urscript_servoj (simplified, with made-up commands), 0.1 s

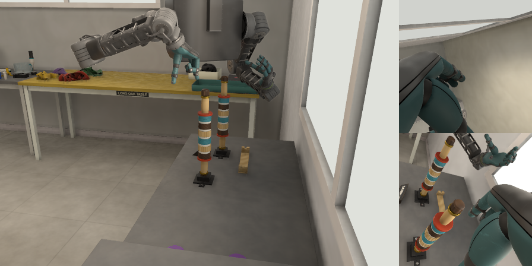R joints 48 65 -38 122 116 -91 -59, 360 -214 462, 0 1 -100, -40 92 1, 71, tips 15 -12 123, 16 104 124, 6 44 74, -10 40 66. L joints -53 5 6 134 148 -71 -21, 204 150 492, -18 -76 63, -96 -2 -29, 96, tips 15 12 123, 21 -106 124, 4 -106 125, -13 -107 122. Torso joints 497. Base. Camera 1513 -599 695, -88 33 -34, 35 94 1
right: servoj([0.8406, 1.1300, -0.6685, 2.1336, 2.0180, -1.5937, -1.0326])
right: rq_move(66)
right: set_thumb([0.015, -0.012, 0.123])
right: set_index([0.016, 0.104, 0.124])
right: set_middle([0.006, 0.044, 0.074])
right: set_ring([-0.010, 0.040, 0.066])
left: servoj([-0.9269, 0.0841, 0.0961, 2.3415, 2.5866, -1.2472, -0.3584])
left: rq_move(0)
left: set_thumb([0.015, 0.012, 0.123])
left: set_index([0.021, -0.106, 0.124])
left: set_middle([0.004, -0.106, 0.125])
left: set_ring([-0.013, -0.107, 0.122])
set_torso([0.497])
set_base([0.000, 0.000, 0.0000])

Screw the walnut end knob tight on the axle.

right: servoj([0.8407, 1.1389, -0.6617, 2.1040, 2.0233, -1.6148, -1.0638])
right: rq_move(67)
right: set_index([0.016, 0.106, 0.124])
right: set_middle([0.006, 0.044, 0.073])
left: servoj([-0.9264, 0.0840, 0.0959, 2.3410, 2.5872, -1.2480, -0.3587])
set_base([0.000, 0.000, 0.0001])
